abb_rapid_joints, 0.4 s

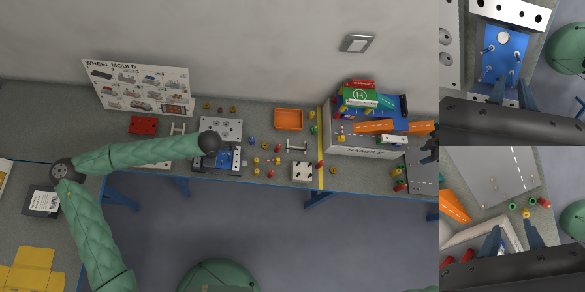R joints 97 85 -82 88 90 -104 -72, 643 -800 172, 0 0 -100, -96 28 0, 44. L joints 92 34 -88 116 -87 92 -14, 653 25 78, 0 0 -100, -99 10 0, 24. Torso joints 497. Base. Camera 280 -7 1248, 35 0 -94, 0 -100 0
T_ROB_R: MoveAbsJ [96.5,85.3,-81.7,87.6,89.6,-104.4,-71.7], vmax, fine, tool0;
T_ROB_R: g_MoveTo 43.7;
T_ROB_L: MoveAbsJ [92.4,34.5,-87.6,116.2,-87.1,91.9,-14.0], vmax, fine, tool0;
T_ROB_L: g_MoveTo 23.7;
Set_torso [497.4];
Set_base [0.0,0.0,0.0];

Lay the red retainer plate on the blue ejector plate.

T_ROB_L: MoveAbsJ [94.0,34.5,-87.6,116.1,-85.4,92.2,-14.1], vmax, fine, tool0;
